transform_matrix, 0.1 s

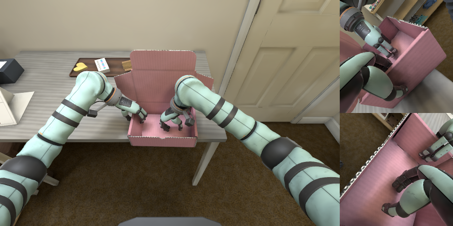R 476 -16 821, -6 -29 -96, 19 94 -30, 35, tips 13 15 104, 18 64 105, 3 63 105. L 504 129 836, 0 -6 -100, 6 100 -6, 21, tips 13 -26 103, 18 -60 105, 3 -60 105. Base. Head 0 43. Camera 153 -1 1333, 61 0 -79, 0 -100 0
right matrix: -0.979 0.191 -0.065 0.476 0.201 0.936 -0.289 -0.016 0.005 -0.296 -0.955 0.821; gripper: 0.035; thumb: 0.013 0.015 0.104; index: 0.018 0.064 0.105; middle: 0.003 0.063 0.105
left matrix: -0.998 0.062 0.001 0.504 0.062 0.996 -0.058 0.129 -0.005 -0.058 -0.998 0.836; gripper: 0.021; thumb: 0.013 -0.026 0.103; index: 0.018 -0.060 0.105; middle: 0.003 -0.060 0.105
base: 0.000 0.000 0.000
head: -0.002 0.753

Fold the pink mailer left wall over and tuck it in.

right matrix: -0.979 0.191 -0.066 0.476 0.202 0.930 -0.306 -0.017 0.003 -0.313 -0.950 0.813; gripper: 0.046; index: 0.018 0.084 0.104
left matrix: -0.998 0.061 -0.009 0.505 0.062 0.991 -0.118 0.132 0.001 -0.119 -0.993 0.836; gripper: 0.004; thumb: 0.013 -0.032 0.102; index: 0.018 -0.051 0.103; middle: 0.003 -0.054 0.104
